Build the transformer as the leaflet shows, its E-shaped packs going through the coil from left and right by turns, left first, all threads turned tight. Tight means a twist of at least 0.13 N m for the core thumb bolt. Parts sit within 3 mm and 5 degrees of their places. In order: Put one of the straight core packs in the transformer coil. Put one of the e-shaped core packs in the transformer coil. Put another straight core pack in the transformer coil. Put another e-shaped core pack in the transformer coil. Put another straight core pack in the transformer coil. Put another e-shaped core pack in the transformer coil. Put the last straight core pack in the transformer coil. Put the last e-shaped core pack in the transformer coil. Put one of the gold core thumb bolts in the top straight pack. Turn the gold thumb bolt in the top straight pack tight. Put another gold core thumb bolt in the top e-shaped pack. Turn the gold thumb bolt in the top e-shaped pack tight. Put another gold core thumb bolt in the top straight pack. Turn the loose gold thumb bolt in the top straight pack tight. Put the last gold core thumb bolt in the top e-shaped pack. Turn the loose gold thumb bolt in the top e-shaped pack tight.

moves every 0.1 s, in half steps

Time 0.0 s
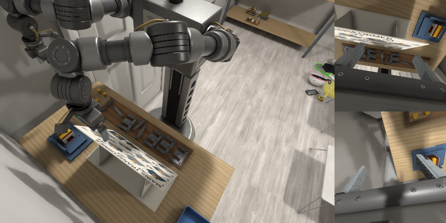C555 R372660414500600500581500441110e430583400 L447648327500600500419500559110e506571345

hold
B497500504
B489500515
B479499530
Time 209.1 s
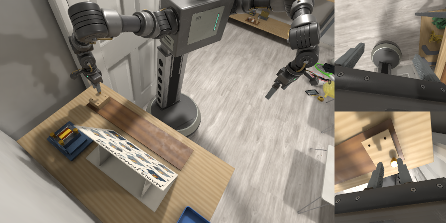C555 R415703423500600500424500565030e442587392 L641660391500600500416500445110e644584454

R503500516500478500500
hold
hold
R500500500
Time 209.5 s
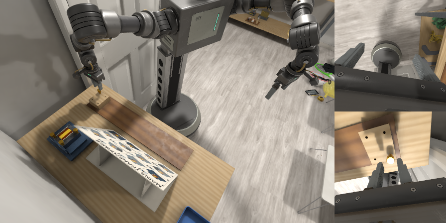C555 R416703425500600500418500557030e441588392 L641660391500600500416500445110e644584454

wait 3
R500500500
hold
hold
R498514502
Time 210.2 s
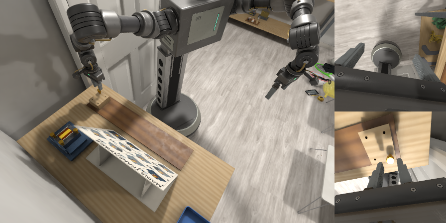C555 R416704425500600500418500557030e441588392 L641660391500600500416500445110e644584454

R498526502
R500528500
R500524500
R500516500
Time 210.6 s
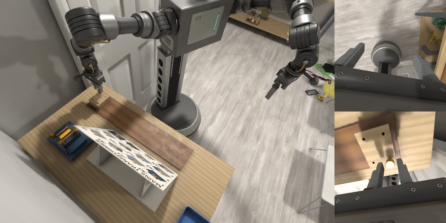C555 R416708425500600500418500557030e439592392 L641660391500600500416500445110e644584454

R502510502
hold
R500502500500500500470
hold
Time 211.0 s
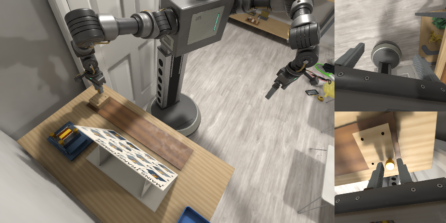C555 R416710425500600500418500557030e438593392 L641660391500600500416500445110e644584454

hold
hold
hold
hold
R500498502
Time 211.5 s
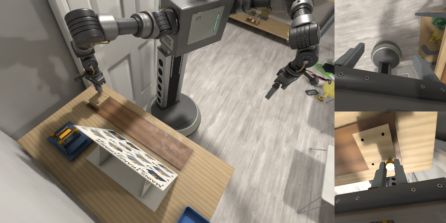C555 R416710425500600500418500557018e438593392 L641660391500600500416500445110e644584454

R500488502
R500476500
R500464500
R502458502
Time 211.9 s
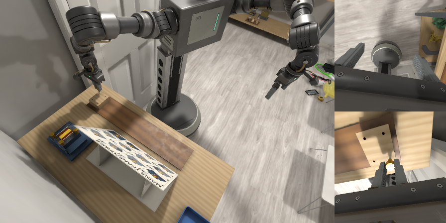C555 R415706425500600500418500557018e440590392 L641660391500600500416500445110e644584454

R502460500
R500464500
R498456498500496500500
R496446492500488498500
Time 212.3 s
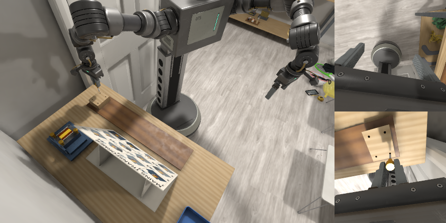C555 R415696425500600500417500556018e444585391 L641660391500600500416500445110e644584454

R489448472502458500500e538462497
R480460449500428500500
R472478433500410500500
R468492429500402500500
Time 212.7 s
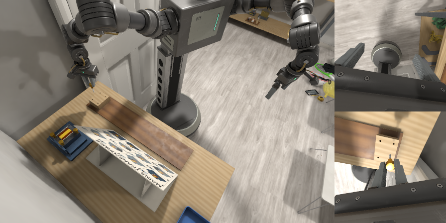C555 R411689414500600500400500507018e451579390 L641660391500600500416500445110e644584454

R468500429500400500500
R470500429500398500500
R470498429500398500500
R470498429498400500500
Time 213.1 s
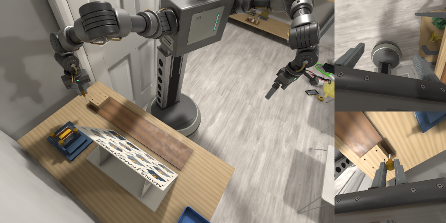C555 R405689399500600501421500439018e454583386 L641660391500600500416500445110e644584454

R470500429498400500500e496520492
R470502431500402500500e494522492
R470500429500400500500
R470498429500400500500
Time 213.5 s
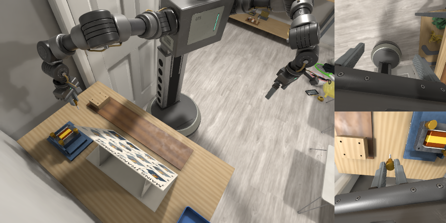C555 R398689384500600501481501402018e453588384 L641660391500600500416500445110e644584454

R470498429498400500500
R470500431498400500500
R470504431498402500500
R472510437500408500500
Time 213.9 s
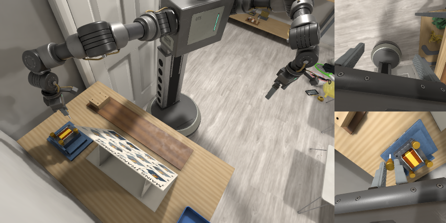C555 R393690372500600500542500409018e450596383 L641660391500600500416500445110e644584454

R482524455500436500500
R491536478498468500500
R498526494
R500508500
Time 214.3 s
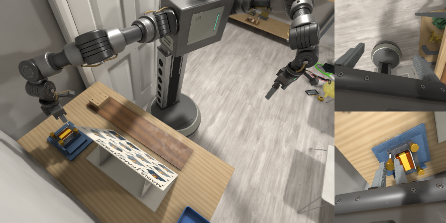C555 R390696365500600500568500426018e446603383 L641660391500600500416500445110e644584454

Re500494502
hold
hold
hold
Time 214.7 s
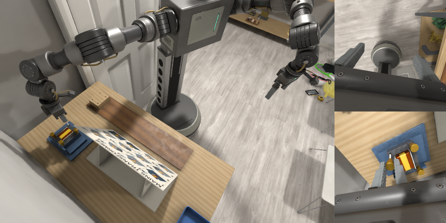C555 R390695365500600500568500426018e446602383 L641660391500600500416500445110e644584454

R500500500
R500502500
R502504502
R502504502
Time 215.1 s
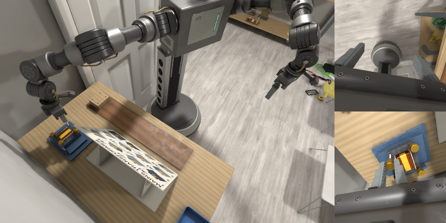C555 R390696365500600500567500426018e446603383 L641660391500600500416500445110e644584454

R500504500
R500504500
R500506500
hold
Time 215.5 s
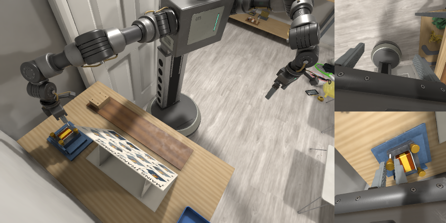C555 R390697365500600500567500426018e446603383 L641660391500600500416500445110e644584454

R500502502
hold
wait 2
R500504500500486500500
R502510500500470500500
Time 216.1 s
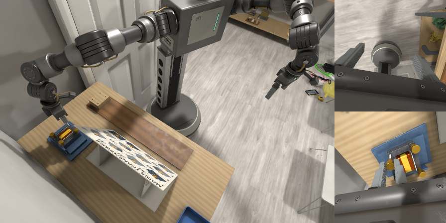C555 R390698365500600500570500428018e446604383 L641660391500600500416500445110e644584454

R502516500500454500500
R500518500502446500500
R500518502500440500500
R500516502500442500500
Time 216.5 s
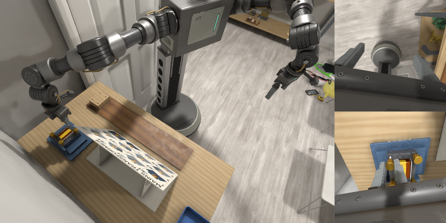C555 R390701365500600500591500458018e446609381 L641660391500600500416500445110e644584454

R500516502500456500500
R500512500500474500500e504534492
R500510500
R502508500
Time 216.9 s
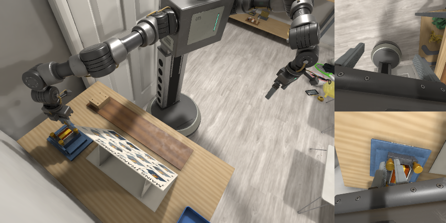C555 R390704365500600500598500480018e446615380 L641660391500600500416500445110e644584454

R502506500500500500500
R502502502500506500500
R502502502500548500500
R502502502500594500500
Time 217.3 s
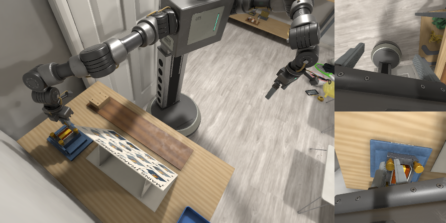C555 R390705365500600500595500468018e446615380 L641660391500600500416500445110e644584454

R502502502500618500500
R502502502500624498500
R502502502500626498500
R502502502500626500500e487464516
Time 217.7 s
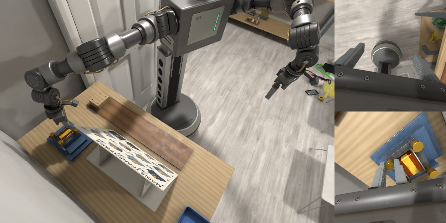C555 R390705365500600500538500408018e445610382 L641660391500600500416500445110e644584454

R500502502500626500500
R500502502500626500500
R500502502498624500500
R500502502498624500500
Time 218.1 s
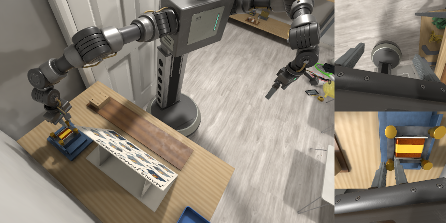C555 R390705365500600500463500407018e442603385 L641660391500600500416500445110e644584454

R500502502500622500500
R500502502500624500500e479472525
R500502502500622500500
R500502502498624500500
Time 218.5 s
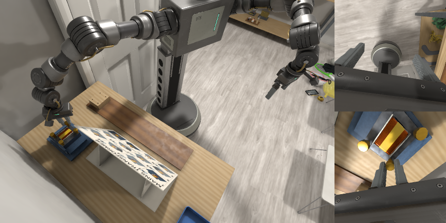C555 R390705365500600500402500480018e439598390 L641660391500600500416500445110e644584454

R500502502498624500500
R500502502500624500500
R500502502500622498500
R500502502500622500500
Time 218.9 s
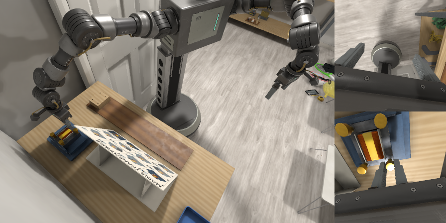C555 R390705365500600500423500563018e435595395 L641660391500600500416500445110e644584454

R500502502500622500500e492498510
R500502502500624500500e500500502
R500502504500622500500e502502498
R500502504500622500500e500502498
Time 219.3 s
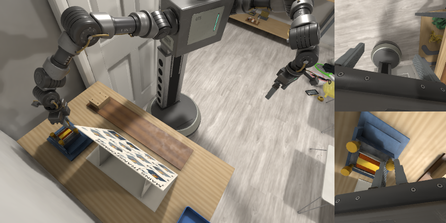C555 R390705365500600500488500599018e434594396 L641660391500600500416500445110e644584454

R500502504500622500500e500502498
R500502504500624498500e502502498
R500502502500624498500e500502500
R502502504502622500500e498500502
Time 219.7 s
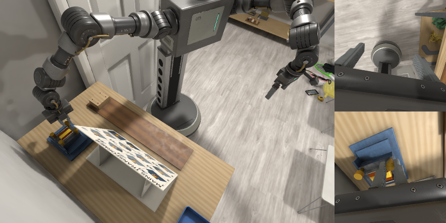C555 R390705365500600499576500565018e434594396 L641660391500600500416500445110e644584454

R502502502502624500500e500502500
R502502502500614498500
R502502502500572498500
hold
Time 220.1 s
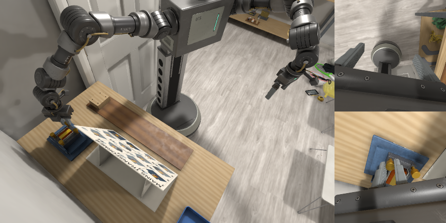C555 R390705365500600500600500496018e433594397 L641660391500600500416500445110e644584454

R500502504500504500500
hold
hold
hold
R502502502502500500510
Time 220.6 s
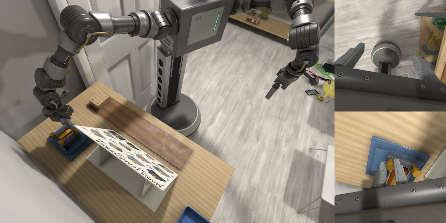C555 R390705365500600500600500493018e432594398 L641660391500600500416500445110e644584454

R502502502502500500507
hold
hold
hold
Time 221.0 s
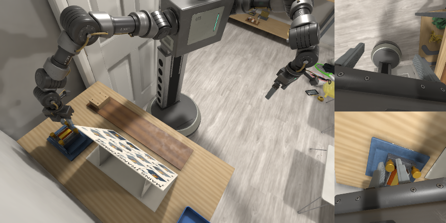C555 R390706365500600500600500493025e433594397 L641660391500600500416500445110e644584454

hold
R498498500500472500500
R500498500500426500500
R500498500500390500500
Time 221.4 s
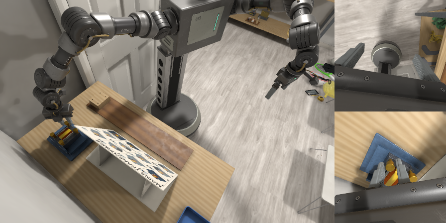C555 R390706365500600500596500526025e434594396 L641660391500600500416500445110e644584454

R500498500500378500500
R500498500500376500500
R500500500500374498500
R500500500500376498500
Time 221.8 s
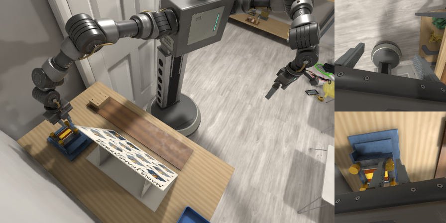C555 R390706365500600500540500592025e438597391 L641660391500600500416500445110e644584454

R500500502500376500500
R500500502500376500500
R500500500500376500500
R500498500500378500500
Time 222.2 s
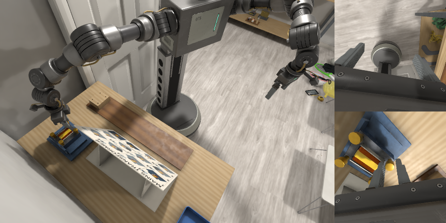C555 R390706365500600500455499589025e442602386 L641660391500600500416500445110e644584454

R502498500500376500500
R502500500500376498500
R500500500500376498500
R498500502500376500500
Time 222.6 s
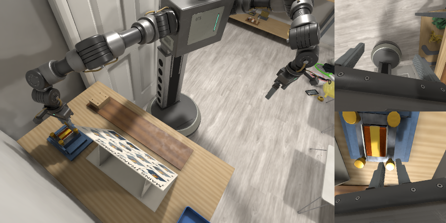C555 R390706365500600501405500532025e444608382 L641660391500600500416500445110e644584454

R500498500500376500500
R500498500500374500500
R500500500500376498500e500524496
R500500500500378498500e502516496
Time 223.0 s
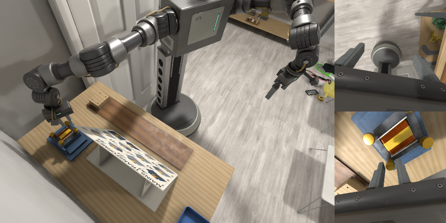C555 R390705365500600500422500437025e446615380 L641660391500600500416500445110e644584454

R502500500500376498500e502506498
R500498502500376500500e500500500
R500498500500376500500e498496502
R500498502500404500474
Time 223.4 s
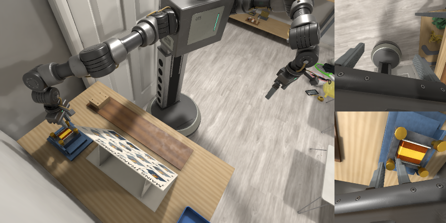C555 R390705365500600500497500400025e446615380 L641660391500600500416500445110e644584454

R502500502500448500500
hold
R500500502
R500500502500528500500
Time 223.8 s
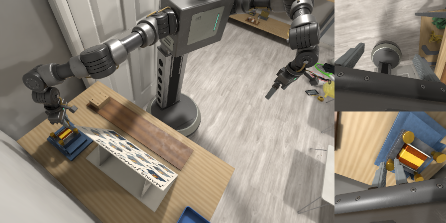C555 R390705365500600500511500401018e447616380 L641660391500600500416500445110e644584454

R500500502500574500500e492478508
R500500502500610500500
R500500502500624500500
R500500502500624500500
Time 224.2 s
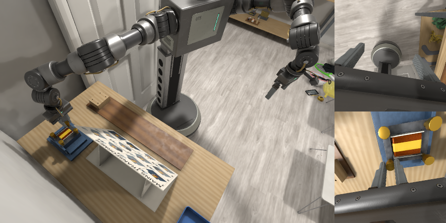C555 R390705365500600500448500415018e445611381 L641660391500600500416500445110e644584454

R500500502500626500500
R500500502500626500500e487464518
R500500502498624500500
R500500502498622500500
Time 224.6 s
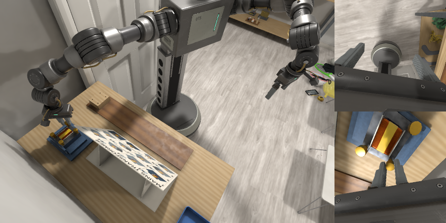C555 R390705365500600500401500487018e443604385 L641660391500600500416500445110e644584454

R500500502500626500500
R500500502500626500500
R500500502500624500500
R500500502500624500500
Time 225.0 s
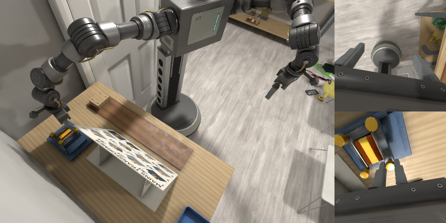C555 R390705365500600500436500577018e440599389 L641660391500600500416500445110e644584454

R500500502500624500500
R500500502500624500500
R502500502500626500500
R502500502500624500500
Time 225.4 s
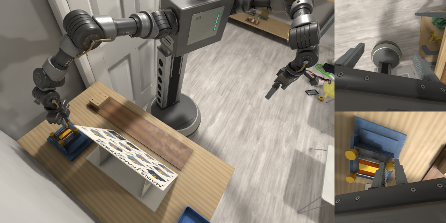C555 R390705365500600500519500598018e436595393 L641660391500600500416500445110e644584454

R502500502500624500500
R502500502500624500500e490496512
R500500502498622500500e498500502
R500500502498624500500e500502498
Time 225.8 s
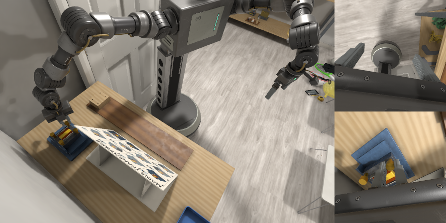C555 R390705365500600500588500547018e434594396 L641660391500600500416500445110e644584454

R500500502500624500500e502500500
R500500502500598500500
R500500502500548500500
R500500502500514500500
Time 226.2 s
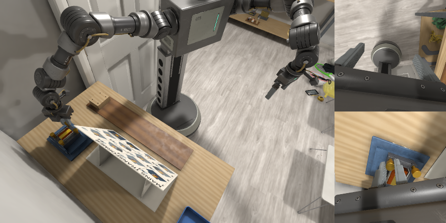C555 R390705365500600500600500494018e433594397 L641660391500600500416500445110e644584454

hold
hold
R500500502500498500510
R500500502500498500507
hold
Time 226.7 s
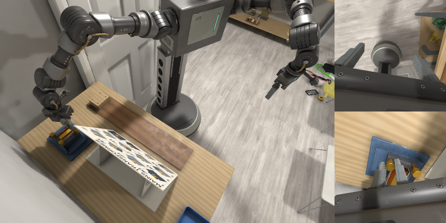C555 R390706365500600500600500493025e433594397 L641660391500600500416500445110e644584454

hold
R500498500500472500500
R500498498500426500500
R500498498500390500500
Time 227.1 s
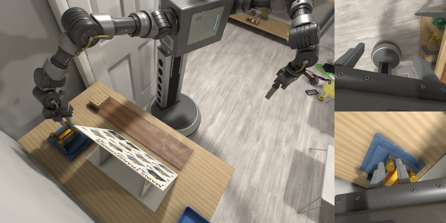C555 R390705365500600500596500527025e434594395 L641660391500600500416500445110e644584454

R500500500500376500500
R500500500500376500500
R500500500500376500500
R500498500500376500500
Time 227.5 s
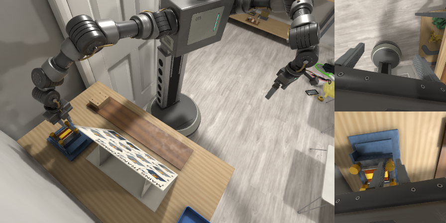C555 R390706365500600500540500592025e439598390 L641660391500600500416500445110e644584454

R500498500500376500500
R500500502500376500500
R500500502500374500500
R500500500500376498500
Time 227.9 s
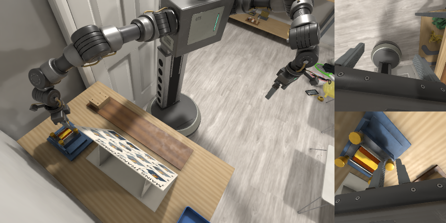C555 R390706365499600500464500593025e442603385 L641660391500600500416500445110e644584454

R502500500500374498500
R500500500500378500500
R500498500500378500500
R500498500500376500500
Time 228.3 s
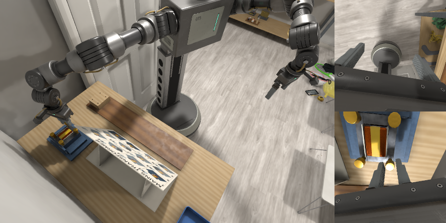C555 R390705365500600500402500520025e445609382 L641660391500600500416500445110e644584454

R502500502500376500500
R500500500500374500500
R500500500500378498500e502518496
R500500500500376498500e496506502
